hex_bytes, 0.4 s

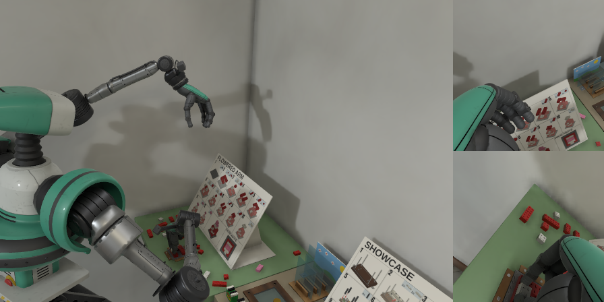R -170 849 1094, -2 100 4, -48 -4 88, 3, tips 16 34 124, 16 60 126, 7 45 63, -10 43 56, -22 41 51. L -79 379 1147, 5 94 -35, -91 -10 -40, 45, tips 15 -17 124, 21 -77 125, 4 -77 125, -13 -77 122, -28 -80 109. Base. Camera 878, 1 38 92, 100 -3 0

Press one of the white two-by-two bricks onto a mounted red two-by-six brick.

803848803800800800FFF80080080080080080080080080080080080080080080080080080080080080087C800800800800800800800800800800800800800800800800800800
